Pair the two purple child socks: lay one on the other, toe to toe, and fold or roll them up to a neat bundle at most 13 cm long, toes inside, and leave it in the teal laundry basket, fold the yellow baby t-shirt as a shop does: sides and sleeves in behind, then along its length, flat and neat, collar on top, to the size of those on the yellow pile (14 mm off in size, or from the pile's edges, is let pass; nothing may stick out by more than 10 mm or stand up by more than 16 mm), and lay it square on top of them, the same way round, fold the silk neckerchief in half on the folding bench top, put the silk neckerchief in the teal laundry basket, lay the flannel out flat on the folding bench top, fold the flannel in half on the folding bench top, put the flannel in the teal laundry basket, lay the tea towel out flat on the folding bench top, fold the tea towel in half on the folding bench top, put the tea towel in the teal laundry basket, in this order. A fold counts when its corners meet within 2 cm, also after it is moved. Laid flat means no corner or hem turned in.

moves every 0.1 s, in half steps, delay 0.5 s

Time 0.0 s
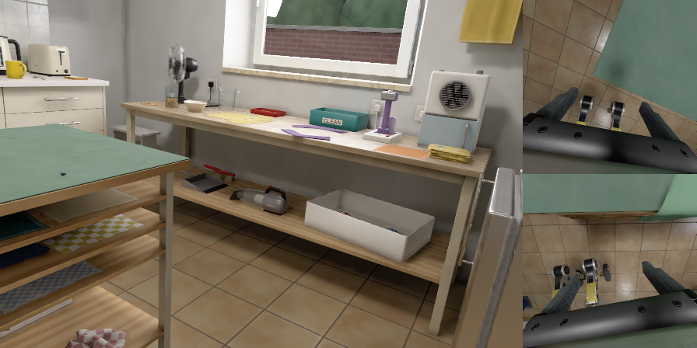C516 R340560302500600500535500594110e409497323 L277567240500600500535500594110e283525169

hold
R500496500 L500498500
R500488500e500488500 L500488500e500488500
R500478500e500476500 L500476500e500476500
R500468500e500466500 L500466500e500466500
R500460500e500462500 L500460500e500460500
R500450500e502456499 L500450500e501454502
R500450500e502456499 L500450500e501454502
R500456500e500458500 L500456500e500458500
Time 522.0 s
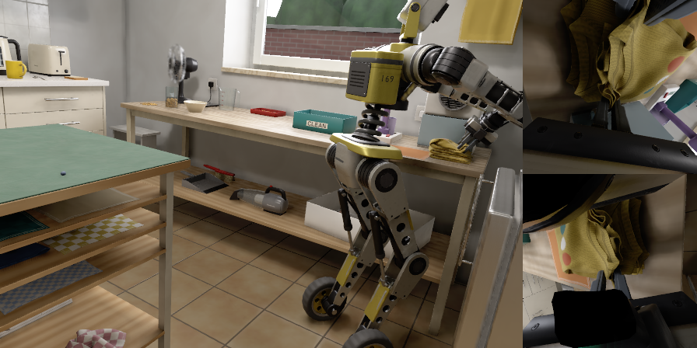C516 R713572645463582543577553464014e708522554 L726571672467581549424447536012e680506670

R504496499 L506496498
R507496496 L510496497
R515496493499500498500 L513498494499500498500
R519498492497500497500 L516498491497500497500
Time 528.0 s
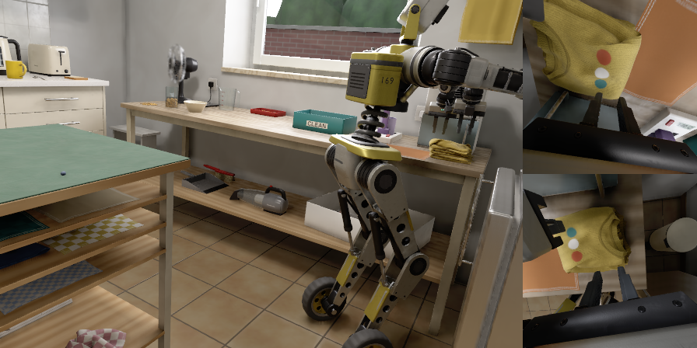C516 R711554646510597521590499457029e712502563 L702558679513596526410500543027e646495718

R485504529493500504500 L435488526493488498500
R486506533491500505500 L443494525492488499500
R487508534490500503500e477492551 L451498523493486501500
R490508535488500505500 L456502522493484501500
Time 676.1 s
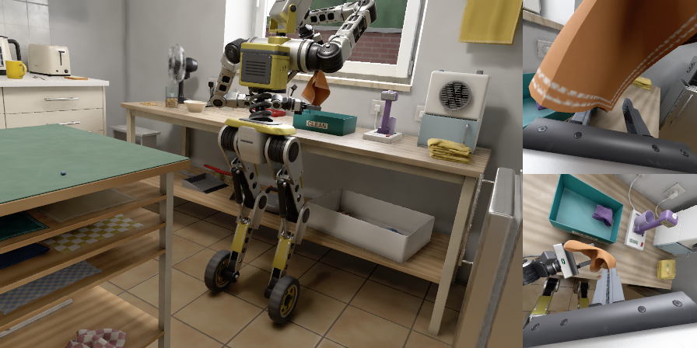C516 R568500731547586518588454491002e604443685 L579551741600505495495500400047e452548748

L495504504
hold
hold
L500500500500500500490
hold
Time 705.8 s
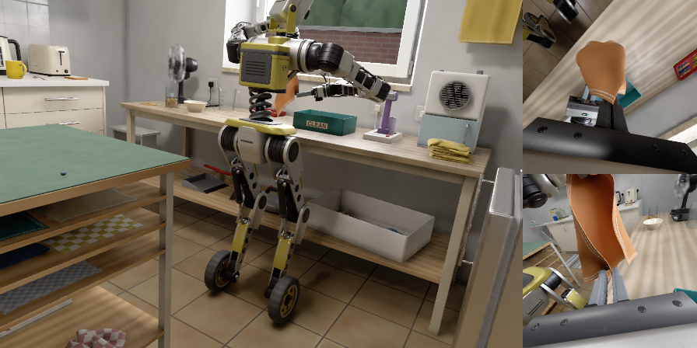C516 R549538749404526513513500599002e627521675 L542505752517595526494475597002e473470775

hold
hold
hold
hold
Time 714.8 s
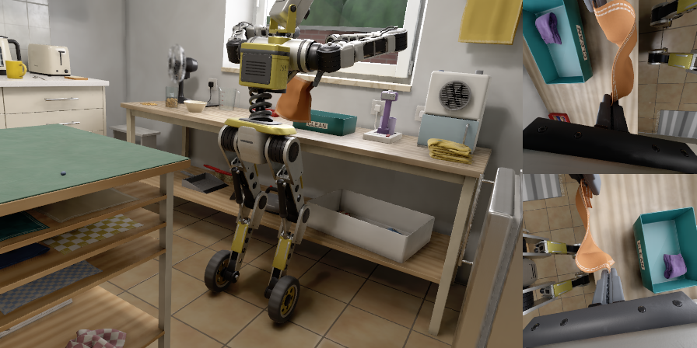C516 R567524728479594528551486585002e633467666 L538520746507597522426520436002e475469775

R502498496499502496500 L499502498499492498500
L500500500500496500500
hold
L500500500500500500500
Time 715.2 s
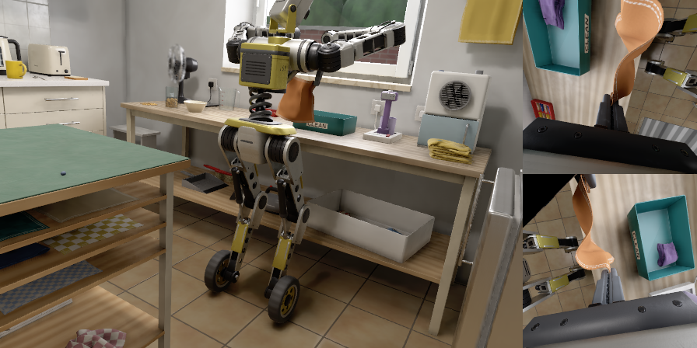C516 R569523726490595528553481582002e631463667 L537522745505597522442521421002e476469775

hold
hold
hold
hold
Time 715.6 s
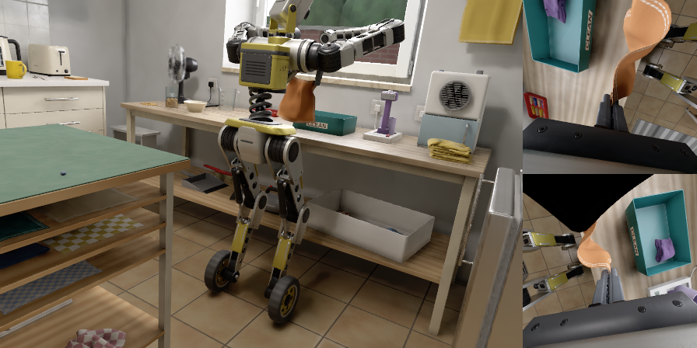C516 R569522725494596528554480582002e630462667 L537522745504597522447521418002e476469775

hold
hold
hold
hold
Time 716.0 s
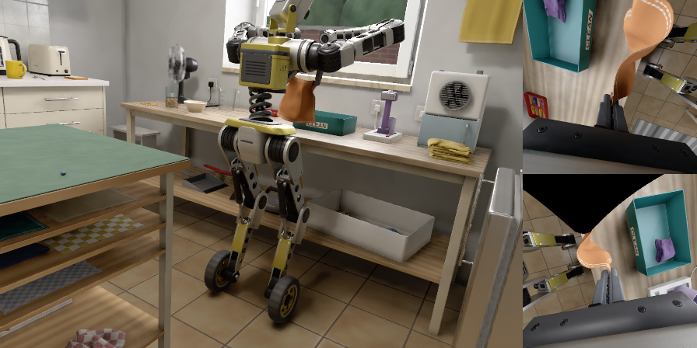C516 R569522725493596528554480582002e630462667 L537522745504597522446521418002e476469775

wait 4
R500500497 L499500498
R500502487493500498500 L495502491494500500500
R501502476486500496500e493488504 L487504482488500502500
R501504465479500494500e491486505 L481506474483500504500
R499508456475500495500e492490506 L480508470480500504500
R500512453473500496500 L477510467478500505500
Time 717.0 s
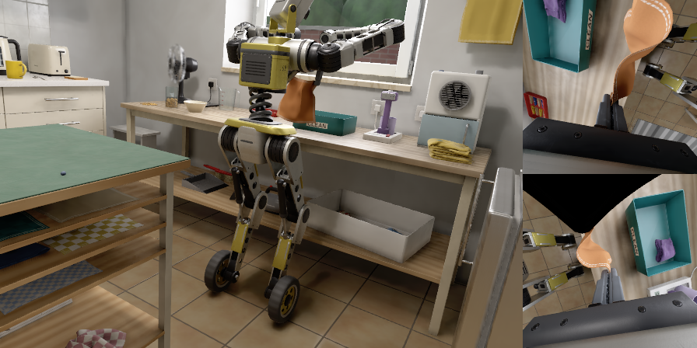C516 R569522725493596528554480582002e630462667 L537522745504597522446521418002e476469775

R498512454473500496500 L477512467478500505500
R493514458476500499500 L478514468481500506500
R491516465480500501500 L481516471484500506500
R491522471484500503500 L484522475487500506500e497512503
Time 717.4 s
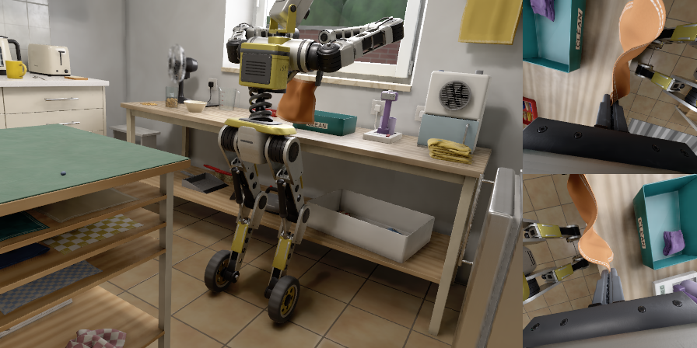C516 R569524716497599512554492584002e629460668 L533524739502600509446508416002e474471776

R488526476488500505500 L486526478490500506500e500510503
R485532479490500506500 L488532479490500506500
R487538482492500506500 L489538481491500505500
R491542487494500505500 L491540487493500504500
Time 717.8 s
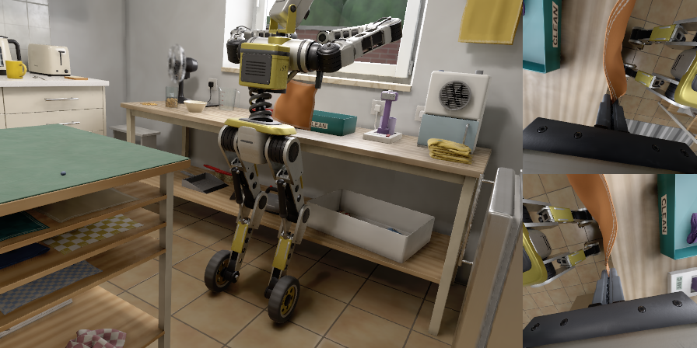C516 R568526709497600497554504584002e628461670 L529526733498600497446496416002e471475776

R494540490495500504500 L495540491494500505500
R497540497495500504500 L497542497495500504500
R501540502e499518511 L500540500
R503540503497500500500 L500540503
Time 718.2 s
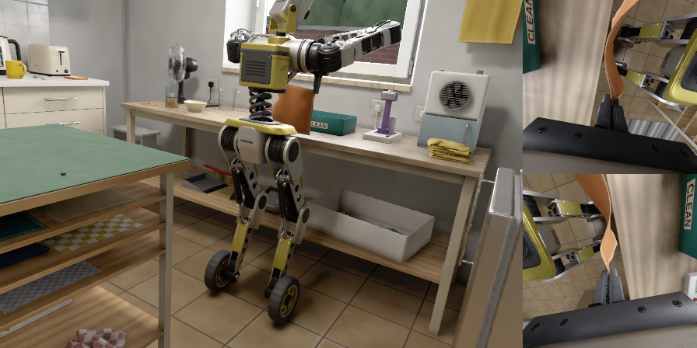C516 R565533704493599489553513584002e629465673 L526533729493599489446487417002e472479777

R504538505 L502540506498500501500
R508538512 L508538512
R512538521 L514536520
R519534531 L520534530
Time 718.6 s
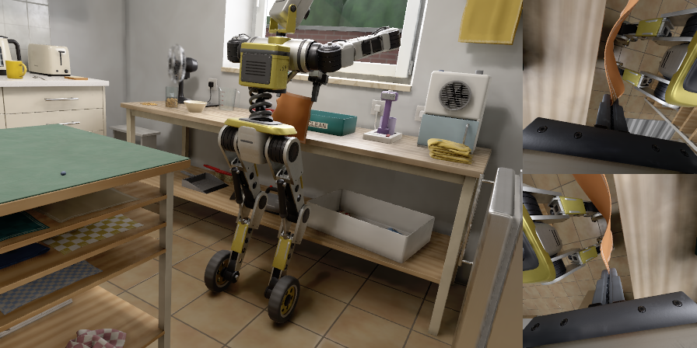C516 R564542703491599486553517583002e630470675 L526542728491599486447483417002e472484778

R525532539 L526534540e506510500
R529534544 L528534545
R529534544e499520511 L529532546
R528536545e496516514 L528534545
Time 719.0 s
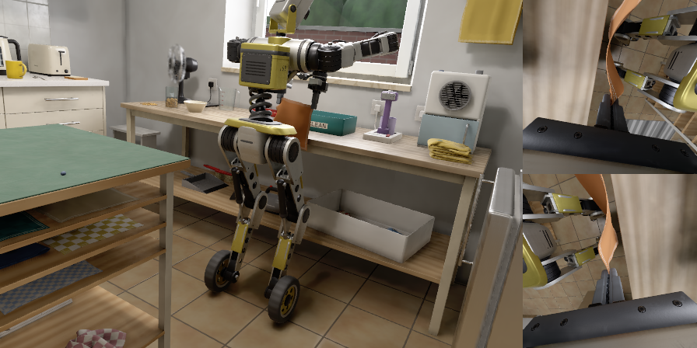C516 R566551705491598485553517583002e630474678 L527550730490598485447482417002e473489778

R526536543 L526538543502500499500
R526538543503500500500 L528538542503500497500
R528536545504500499500 L528536542
R528536542503500497500 L528536542503500497500
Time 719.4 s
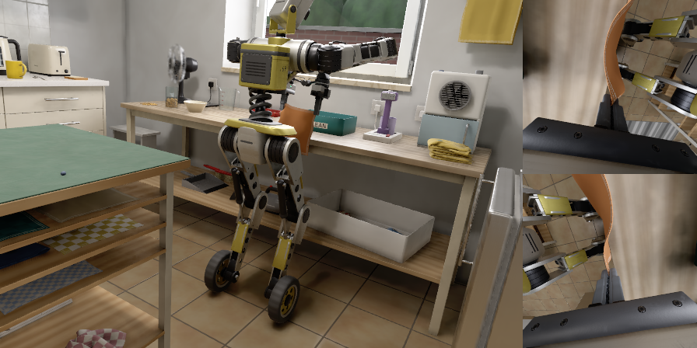C516 R573559715491598485553518583002e630479680 L534559741490598485447482417002e474492778

R526534540505500496500 L525534542505500496500
R525532539507500496500 L525530539507500496500
R523528536507500496500e492508512 L523528536507500496500
R521526534509500495500 L521528534509500495500
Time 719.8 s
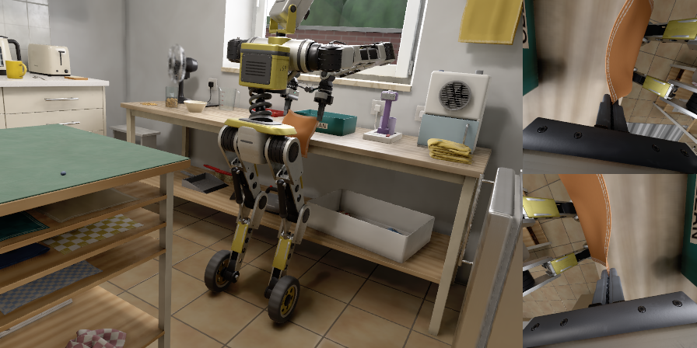C516 R578566724491599486553516583002e629484683 L539566749491599486447484417002e477496778

R520524536510500494500 L520526533509500492500
R519524531510500494500 L520522530511500491500
R519520529510500494500 L519520529512500492500
R518516527512500492500 L518516527510500494500e507500499
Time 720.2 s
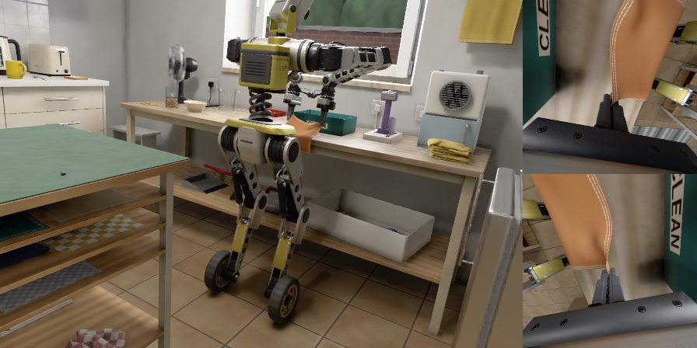C516 R583573732494599490553512584002e627488686 L544573757493599490446488417002e480499778

R516514525512502492500 L516514525510498494500e507498499
R514512522512500492500 L515512524512500492500
R512510521512500492500 L514510522512500492500
R510508518509500495500 L510508518509500495500
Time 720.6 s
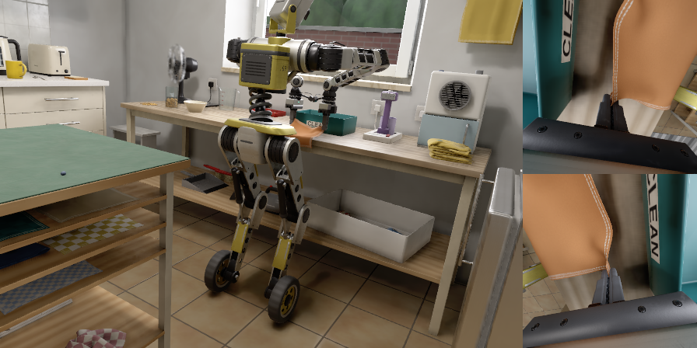C516 R587578739498600497553503585002e626490688 L549578764499600498446497416002e482502777

R508506512507500496500 L508506512506500495500
R505502506503500497500
R501500502
hold
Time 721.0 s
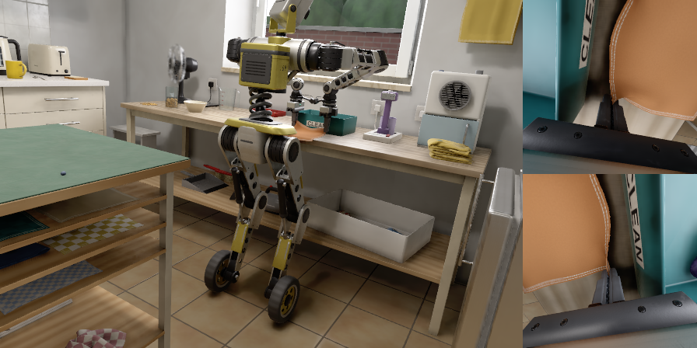C516 R591581744504600507554492584002e625491689 L552581770504600507446508416002e483502777

hold
L498500501
R501500502 L497500505
L495500507
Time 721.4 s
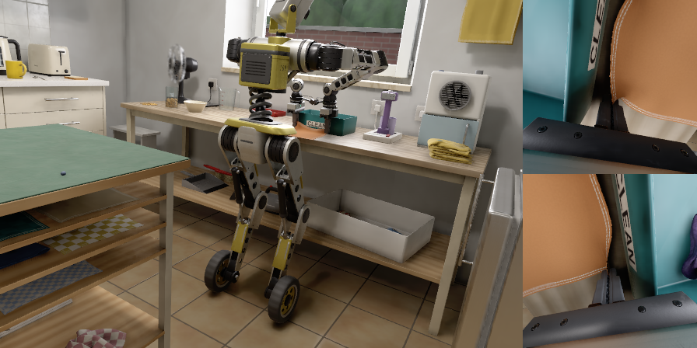C516 R592581746506599509553490584002e625491689 L553581771506599508446510416002e483502777

R501500502500500500505 L497500505501500502505
L497500503
R500500500500500500509 L497500500500500500509
L497500500
R499500498500500500505 L497500500500500500505
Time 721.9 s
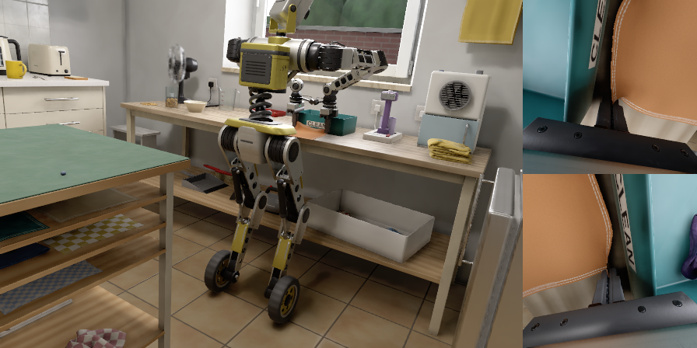C516 R592581746506599509553490584002e625492689 L552581772506599508446510416002e482502777

hold
L498500501
R505498496 L494498505
R510498494 L488496508
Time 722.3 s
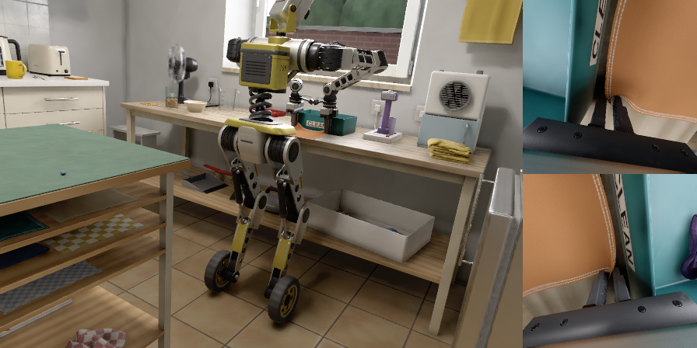C516 R592581746506599509553490584013e625492689 L552581772506599509446510416012e482502777

R518496490 L484494509
R519494489500500500503 L481494511500500500503
R517492489 L483492511
R512488492500500500506 L488490508500500500503
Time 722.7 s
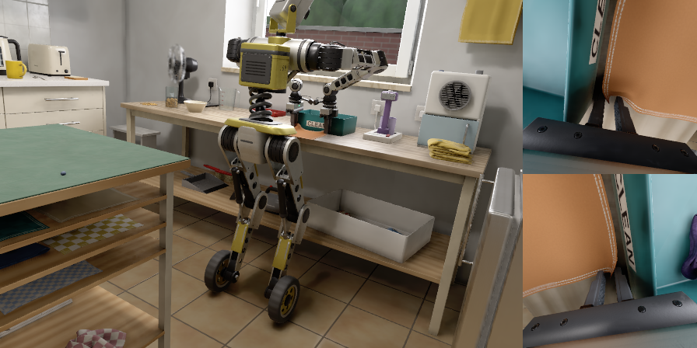C516 R592581746506599509553490584018e625491689 L551581772506599509446510416017e481502777

R506480495498500501500 L493482501498500501500
R499472496497500503506 L495472497497500503506
R494468492497500503500 L496468493497500503500
R489468491496500501510e500476497 L498468488496500501510
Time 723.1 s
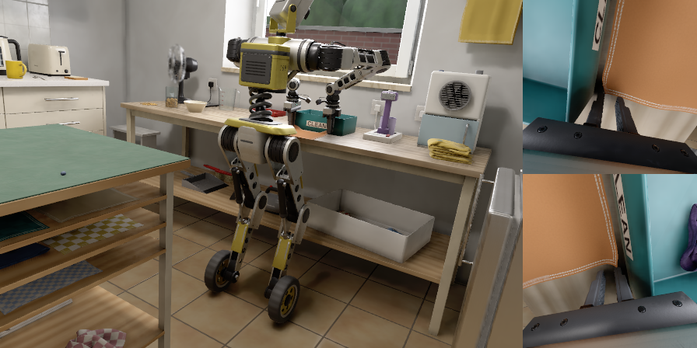C516 R596580743506599509553490584021e627491686 L547580774506599509446511416020e477501778

R485476489494500502500 L497476481494500502500
R477486485494500502514 L496484474495500504514
R468490480495500504500 L496490464495500504500
R461490478497500503515 L497490456497500503515e508490501
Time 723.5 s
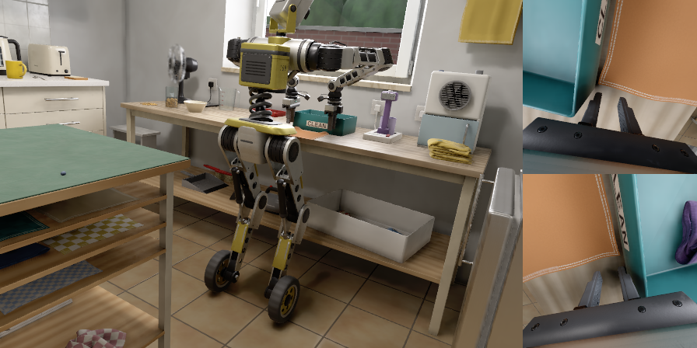C516 R596574742504600507553492584040e629488684 L546574774504600507446508416039e475499778

R457492477497500503500 L497492450497500503500
R455492475497500503512 L496492449497500503512
R458494478497500503500 L495494451496500501500
R460496481496500501504e487494516 L498496457496500501504
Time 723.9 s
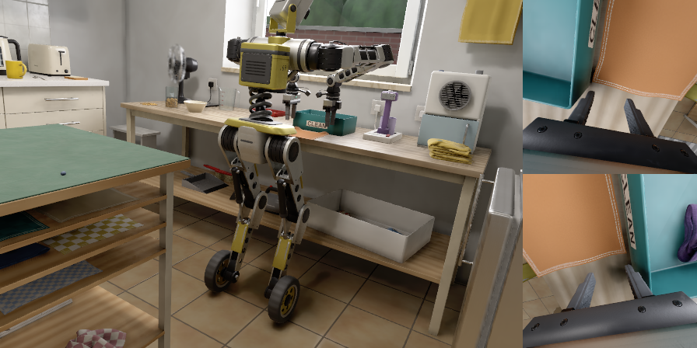C516 R591571739502600504554496584054e628485684 L545571768502600504446504416053e475497778

R470498486e489492515 L500498469
R481498490498500501500 L500498479498500501500
R492500494 L498500488
hold
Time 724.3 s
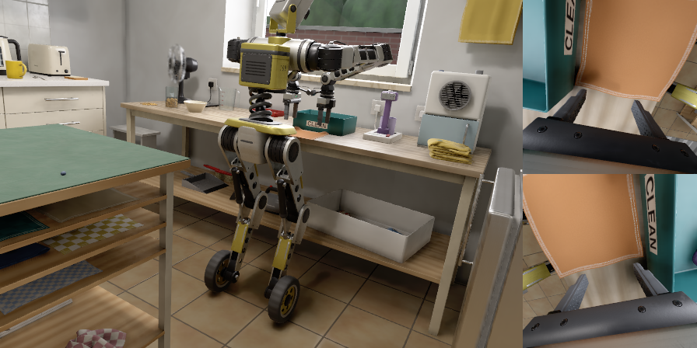C516 R582569734501600502554498584081e627484686 L544569758501600502446502416080e477496778

hold
hold
R498510501 L501510502
R498522501 L501522502
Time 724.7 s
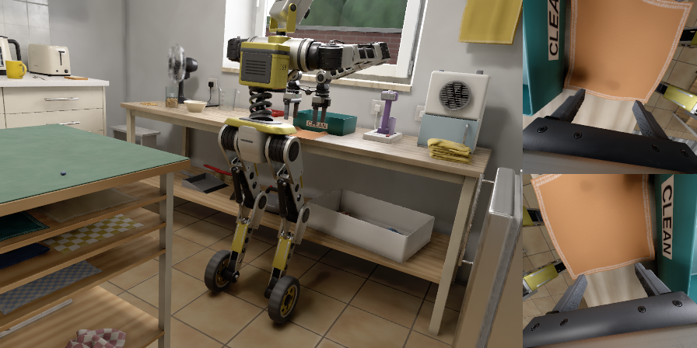C516 R577569731500600500554500584085e625483688 L544568753500600500446500416084e479496778

R497530503 L502532499
R496534501 L502534499
R496536501 L501536502
R497536503 L501536502
R498532501 L502532499
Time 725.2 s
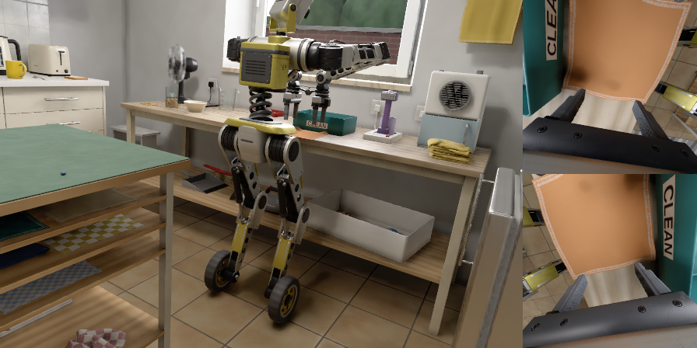C516 R577570732500600500554500584085e625484688 L544570753500600500446500416084e479497778

R499526498 L500524500
R500518500 L500518500
R498514501 L500514500
R500512500 L500512500
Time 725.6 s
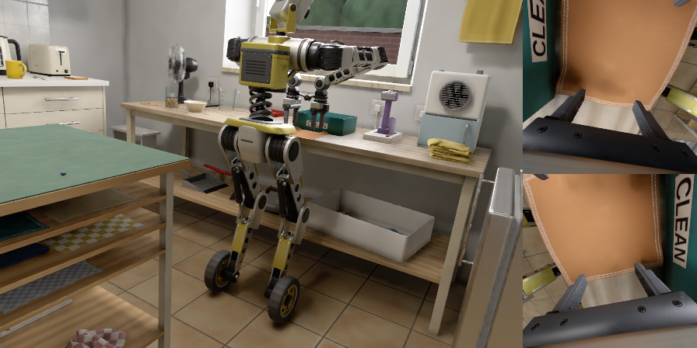C516 R576577732500600500554500584085e624489690 L545577753500600500446500416084e480501777

R500510500 L500510500
R500508500 L500508500
hold
R500504500 L500504500
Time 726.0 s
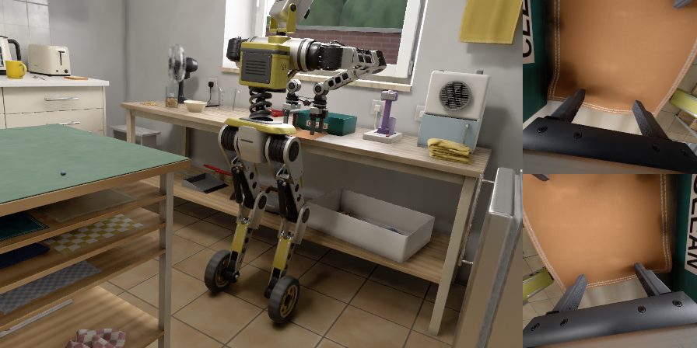C516 R576583732500600500554500584085e623492691 L545583753500600500446500416084e481504777

hold
hold
R500504500500500500497 L500504500500500500497
hold
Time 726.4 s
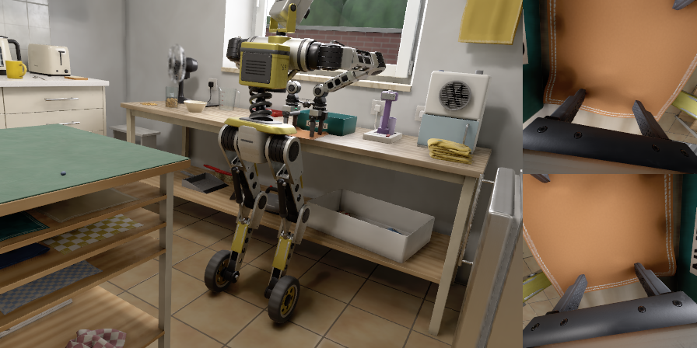C516 R576584732500600500554500584085e623493691 L545584753500600500446500416084e481505777

L500504500500500500497
R500504500500500500508
R500504500500500500497 L498504501500500500497
hold
R502504499500500500497 L500504500500500500497
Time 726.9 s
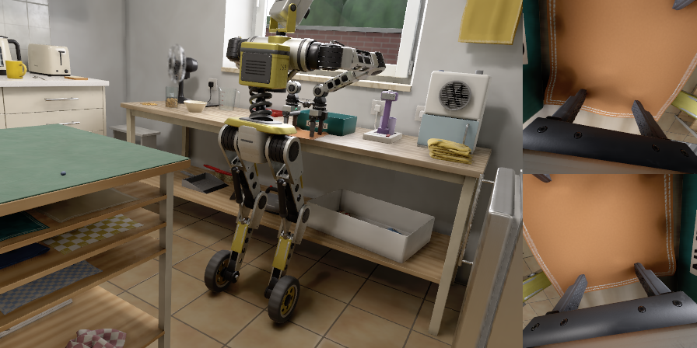C516 R576584732500600500554500584085e623493691 L545584753500600500446500416079e481505777

hold
R502504499500500500497 L500504500500500500497
hold
R500504500500500500497 L498504501500500500497
